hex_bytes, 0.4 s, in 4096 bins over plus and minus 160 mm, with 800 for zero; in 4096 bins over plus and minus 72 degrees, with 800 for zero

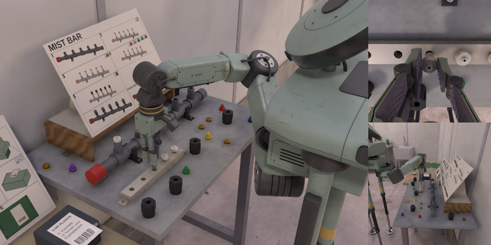R -87 725 989, 0 100 0, 55 0 84, 20. Base. Camera 798, 0 53 85, 100 0 0

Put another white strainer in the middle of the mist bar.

9A2A7B535800800800E98800800800
